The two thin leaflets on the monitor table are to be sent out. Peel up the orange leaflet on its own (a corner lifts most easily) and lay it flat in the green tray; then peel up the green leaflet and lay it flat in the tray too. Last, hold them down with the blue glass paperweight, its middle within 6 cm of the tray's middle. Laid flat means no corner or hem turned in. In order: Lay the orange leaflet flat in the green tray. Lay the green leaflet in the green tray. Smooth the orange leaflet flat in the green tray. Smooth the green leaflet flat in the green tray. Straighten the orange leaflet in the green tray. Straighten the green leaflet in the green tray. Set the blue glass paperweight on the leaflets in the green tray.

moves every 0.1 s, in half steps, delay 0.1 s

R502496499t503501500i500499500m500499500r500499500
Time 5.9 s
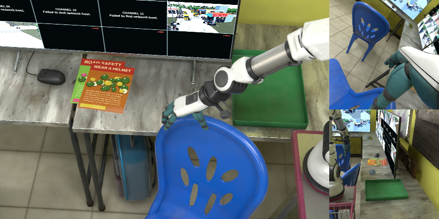C554 R514815461500600500400500505096t515488623i521606624m504606625r487607622e610699444

Rt501510501i501500500m500486501r500491501
Rt500513501i501496501m500485501r499485503
R502498496t499516501i500494502m500486501r496485502
Rt500512500m500489499r496485501
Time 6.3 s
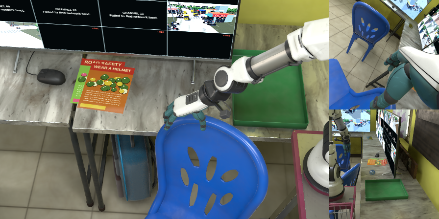C554 R514815461500600500400500505084t516499624i522603625m504593626r487595624e610699444

Ri500496501m500493499r499485500
Ri500500499r501486499
Ri500501500r502486498
Ri500497500r502486497
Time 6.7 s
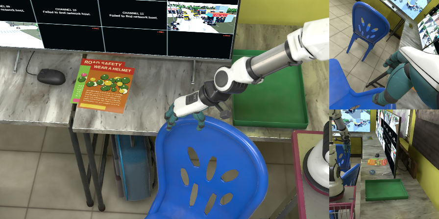C554 R514815461500600500400500505068t516509624i522598626m504585625r485576623e610699444

Rr502487497
Ri500499500r502487496
Ri500497500r501487495
Ri500496500r501488494
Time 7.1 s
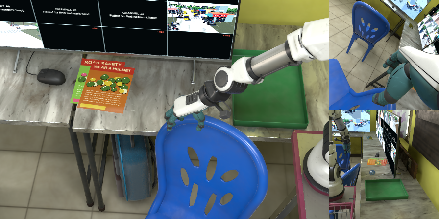C554 R514815461500600500400500505067t516509624i522596626m504585625r487559619e610699444

Rr502488494
Ri500496500r502489493
Ri500496500r501490492
R502494496i500496500r501490492
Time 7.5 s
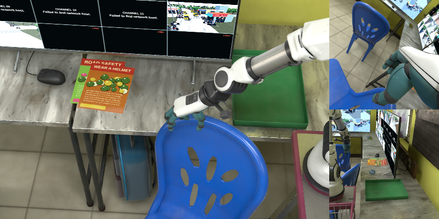C554 R514815461500600500400500505063t516509624i521590626m504585625r489543610e610699444

Ri500497499r501491491
Ri500497499r501491491
Ri500497499r501492490
Rr501493490
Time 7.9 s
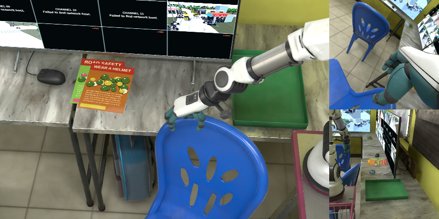C554 R514814460500600500400500505061t516509624i521585626m504585625r491531599e610699444

R501498502r501496492
R492498509500504500500r501498494
R480500521500510500500r500500495
R464504534501516502500r500500496
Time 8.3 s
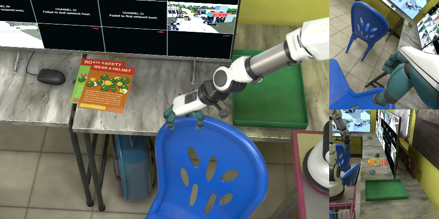C554 R512815462500600500400500507060t516509624i521584625m504585625r492526588e609699444

R452508549501520502500r500500496
R438510561500526500500r500500496
R431512568500528500500r500501496
R429510569503528501500r500501496
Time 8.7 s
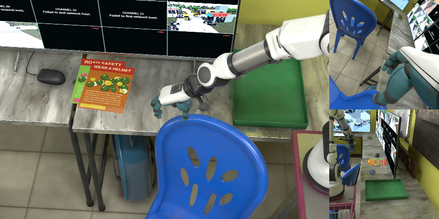C554 R501817473500600499403501523060t516509624i521584625m504585625r492526583e598701445

R428512572503530501500r500501496
R427512570501530502500r500501496
R429514569501530502500r500501496
R430520571501532502500r500501496
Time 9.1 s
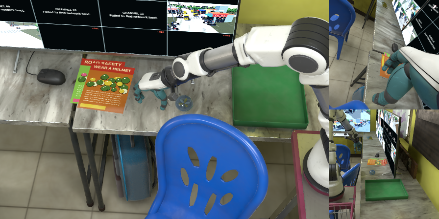C554 R486820489500600499410500543060t516509624i521584625m504585625r492527577e579708442

R431526568503532501500r500502496
R432534567504532502500r500502497
R435540563502530503500r499502497
R438550561501530502500r499502497
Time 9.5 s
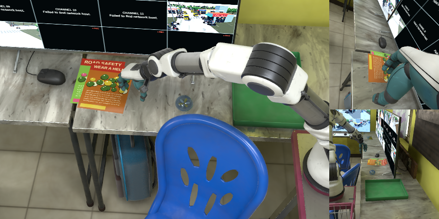C554 R471827503500600500422500563060t516509624i521584625m504585625r491530572e558721436

R441558557501530502500r500502497e403608480
R444564551503528501500r500502497
R449566548503524501500r500502497
R457566541501518502500
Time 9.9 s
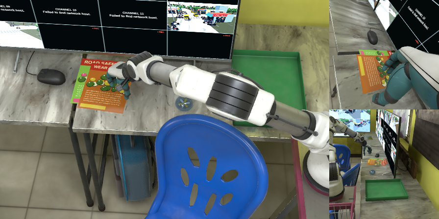C554 R458840516500600501437499577060t516509624i521584625m504585625r491532568e539742433

R468554532501510502500
R480538521501504502500
R488526511
R496510505
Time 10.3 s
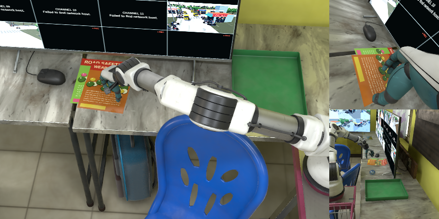C554 R452851522500600501442499581060t516509624i521584625m504585625r491533567e529758436

hold
hold
R503500498
R503512498
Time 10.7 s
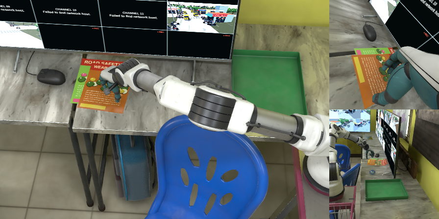C554 R451852522499600501442499581060t516509624i521584625m504585625r491533567e529760437

R504528500
R505546501
R508558502
R508556502
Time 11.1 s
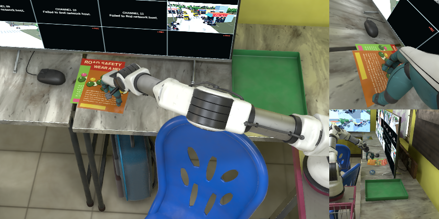C554 R452860523499600501442499581060t516509624i521584625m504585625r491533567e528762439

R505544501
R502532499
R501520497
R502510499
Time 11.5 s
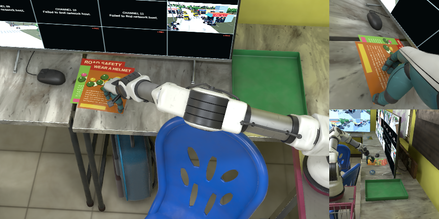C554 R452870523499600501442499581060t516509624i521584625m504585625r491533567e526767441

hold
hold
Rt500516500i500490500m500491500
hold
Rt500521499i500491500m500491500
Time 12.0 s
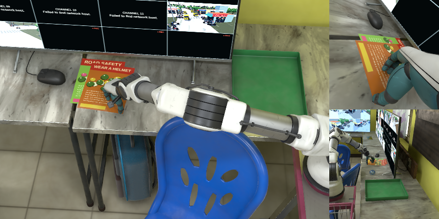C554 R452870523499600501442499581056t516511624i521581625m504582625r491533567e525768442

Rt501522498i500492500m500491500
Rt502522496
Rt502512498
Rt500494501
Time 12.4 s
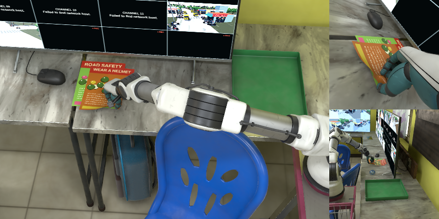C554 R452870523499600501442499581019t517537623i521569625m504572626r491533567e525768442

Rt499486502
Rt499487502
Rt499492501
Rt499493501
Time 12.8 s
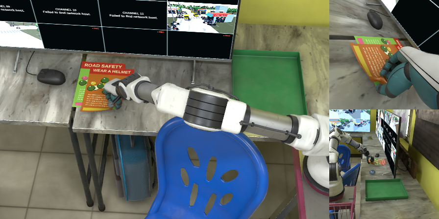C554 R452870523499600501442499581024t517530624i521568625m504569625r491533567e525768442

Rt499490501
Rt499488501
Rt499488501
Rt499491502
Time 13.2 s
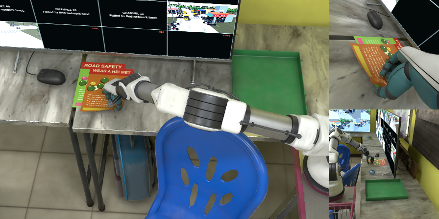C554 R452870523499600501442499581030t516523624i521568625m504569625r491533567e525768442

Rt500497502
Rt500504501
Rt501509499
Rt501514497
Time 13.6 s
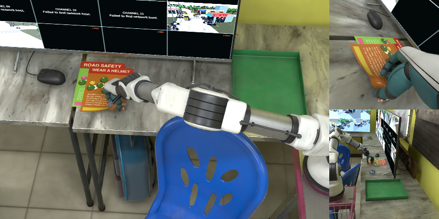C554 R452870523499600501442499581034t516519626i521568625m504569625r491533567e525767442

Rt502510498i500494500m500493501
Rt502517499
Rt499514500i500494500m500493501
Ri500494500m500491499
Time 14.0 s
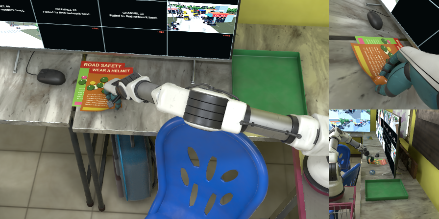C554 R452870523499600501442499581019t518530626i521563625m504565627r491533567e525767442

Rt497510498i500494500m500491499
Rt496508498i500494500
Rm500497499
Rt499504499
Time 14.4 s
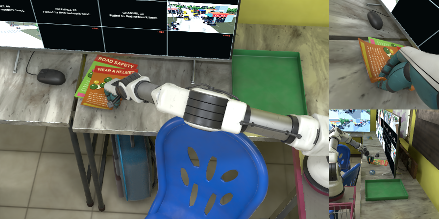C554 R452870523499600501442499581005t515538625i521559626m504557626r491533567e525767442

Rt502503499
Rt504503499
hold
Rt501503499
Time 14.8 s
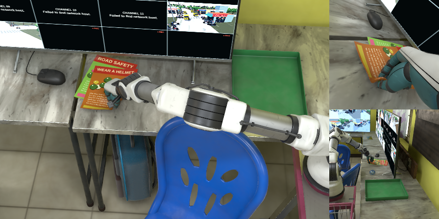C554 R452870523499600501442498581004t516538625i522558626m504557626r491533567e525767442

Rt499503499
hold
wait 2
R503488498
R503472498
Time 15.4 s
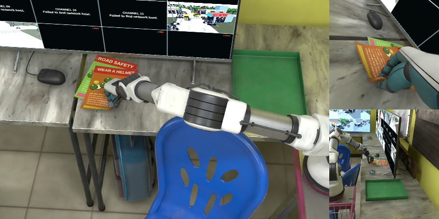C554 R452870523499600501442498581004t516538625i522558626m504556625r491533567e525767442

R503448498
R502430496
R501412497e514466480
R501404497e516464479
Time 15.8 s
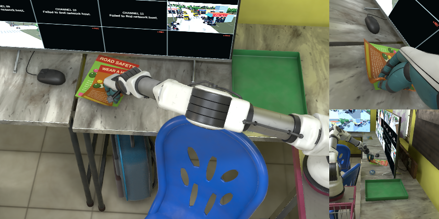C554 R453861523499600501442499582004t516539625i522558626m504556625r491533567e527762440

R506398499e520460482
R510394497e523454484
R515398498e526454485
R520402498e527454487
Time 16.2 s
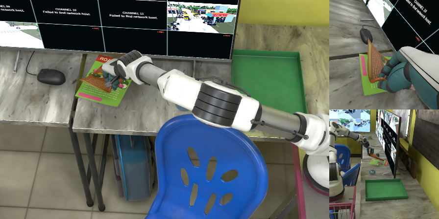C554 R453841523499600501442499582004t516539625i522558626m504556625r491533567e532753436

R521412497e526458489
R521426497e523464491
R519448496e517476493
R515466498e510486497
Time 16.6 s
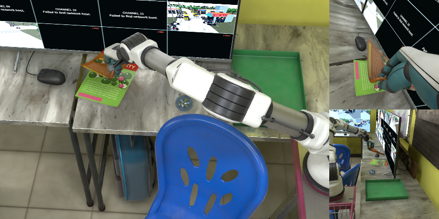C554 R457824523499600501442499581004t516539625i522558626m504556625r491533567e538744434

R508480498e504494500
hold
R501496497
R502496499
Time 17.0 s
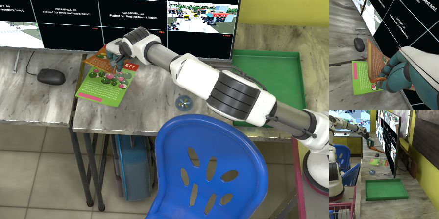C554 R459819523499600501442499581004t516539625i522558626m504556625r491533567e539742433

hold
hold
hold
hold
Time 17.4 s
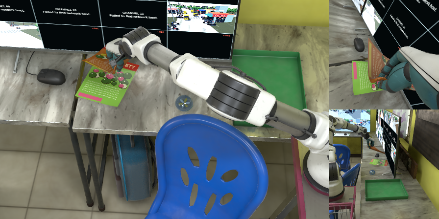C554 R459819523499600501442499581004t516539625i522558626m504556625r491533567e539742433

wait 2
R515488498500498500500
R531480498
R554470497
R570466494
R591462494500498500500
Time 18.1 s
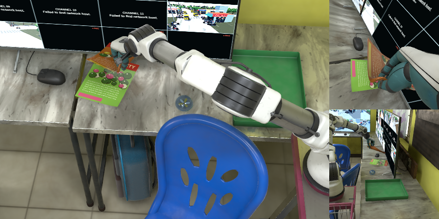C554 R464817523499600501441499581004t516539625i522558626m504556625r491533567e544736433

R601468495e568434493
R611472496500498500500e574434496
R612480493499496498500
R610486494
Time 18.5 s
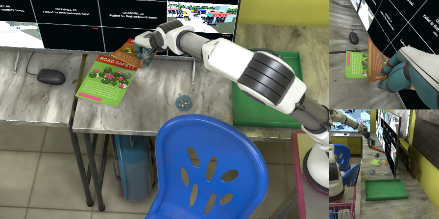C554 R485810522499600501440498580004t516539625i522558626m504556625r491533567e558722431

R613492495
R613496495500498500500
R614496497
R614496497499498498500
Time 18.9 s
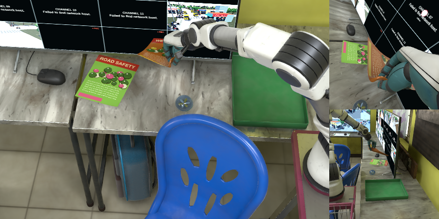C554 R508809521499600501439499579004t516539625i522558626m504556625r491533567e577709435

R613496495501496497500
R613496495
R607496493
R582498494499498498500
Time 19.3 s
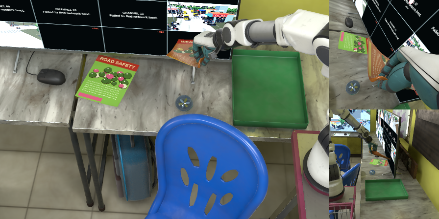C554 R531809521499600501437499578004t516539625i522558626m504556625r491533567e598701439

R554498497
R540496498
R537496497
R537496497
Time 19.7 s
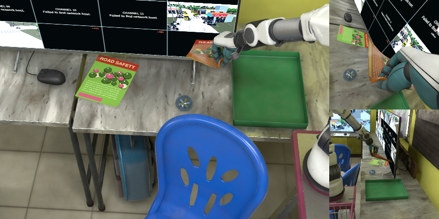C554 R545809521500600501436499577004t516539625i522558626m504556625r491533567e611698441

R539496496
R546496496500498500500
R552496498e512500477
R557496499e505500472
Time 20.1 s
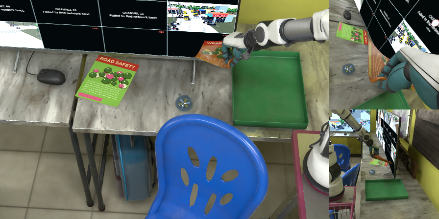C554 R552809520500600501436499577004t516539625i522558626m504556625r491533567e616698440

R562496499e504500470
R575500503499498498500e501500474
R596504509e495502480
R606510524500498500500e494500501
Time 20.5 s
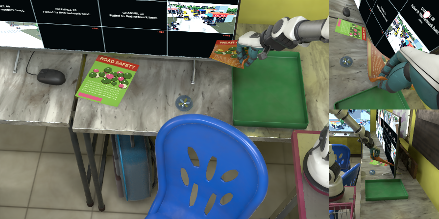C554 R565809521500600500435500576004t516539625i522558626m504556625r491533567e617698434

R602516536500496500500e499498531
R595528549e518498568
R583538551496498498500e545500594
R571558535492498498500e574504608
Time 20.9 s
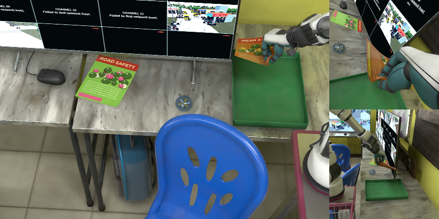C554 R586813528499600500434500575004t516539625i522558626m504556625r491533567e618698440

R559578510487498498500e600514609
R546588487484500500500e618526608
R532590475483500498500
R524592474486500499500
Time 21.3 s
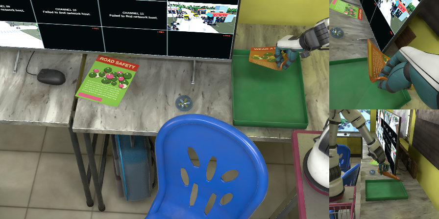C554 R598829532500600491433507574004t516539625i522558626m504556625r491533567e638701463

R517590481488500500500
R512588489490500499500
R505584493493500500500e644630601
R503578494496500500500e619632586
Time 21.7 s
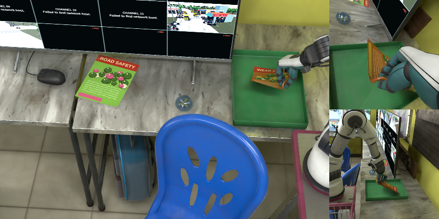C554 R602849528501598481433515573004t516539625i522558626m504556625r491533567e668717485

R504568495496500500500e585616567
R502552496e553588548
R502538499e532564532
R501518497e517534518
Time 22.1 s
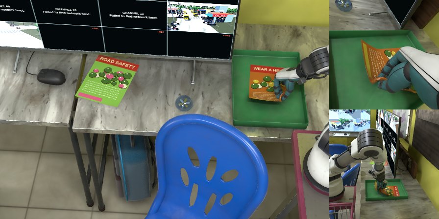C554 R603864527501597477433517573004t516539625i522558626m504556625r491533567e687741500

R501504497e506514506
Re501502502
R502498499
hold
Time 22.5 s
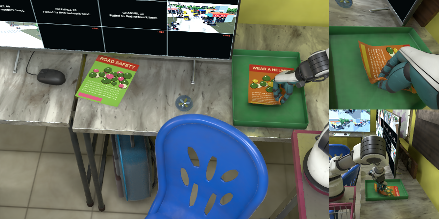C554 R603867527501597478433517573004t516539625i522558626m504556625r491533567e690746502

Rt501504499i499506500m500506500
Rt501485500m501507499
Rt502482501i499506500m501507499
Rt501480501i500506500m500508500
